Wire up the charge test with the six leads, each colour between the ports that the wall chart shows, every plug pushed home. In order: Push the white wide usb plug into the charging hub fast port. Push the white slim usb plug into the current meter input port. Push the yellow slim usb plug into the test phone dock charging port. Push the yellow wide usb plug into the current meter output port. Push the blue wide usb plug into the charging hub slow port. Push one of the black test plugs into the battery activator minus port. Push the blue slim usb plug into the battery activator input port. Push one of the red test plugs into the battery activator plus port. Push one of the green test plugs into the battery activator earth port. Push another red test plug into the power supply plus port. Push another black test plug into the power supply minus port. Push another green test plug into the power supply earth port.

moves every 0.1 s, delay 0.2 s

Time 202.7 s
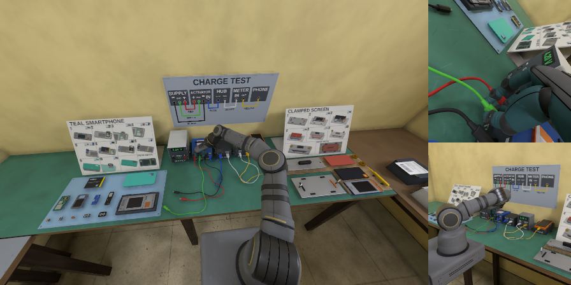C544 R476662383491600502401491487005t515529604i523546606m501546605e549601326 E494544

R502499503i495489495
R502500502
hold
hold
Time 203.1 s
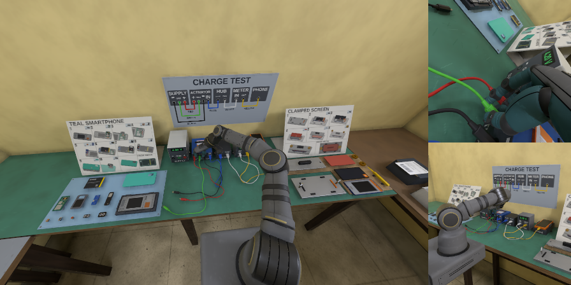C544 R476662382491600503401491488005t513529604i523546606m501547605e550601325 E494544

R501499502
hold
hold
R502500505
R503500506
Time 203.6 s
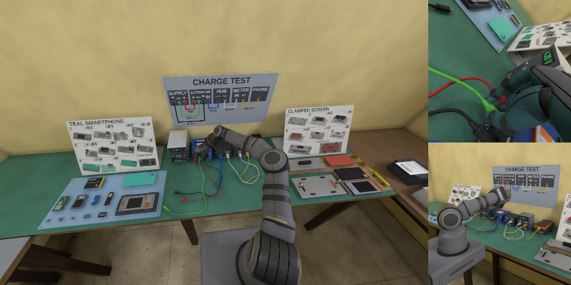C544 R477662382491600503401491488005t513529604i523546606m501547605e550600324 E494544

R503500504
R503499502
hold
hold
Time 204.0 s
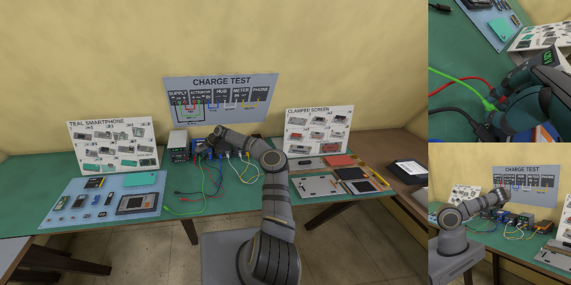C544 R477662383491600503401491488005t513530604i524547606m501548606e550601325 E494544

R502500502
hold
hold
Rt502512496i497494498m501494498
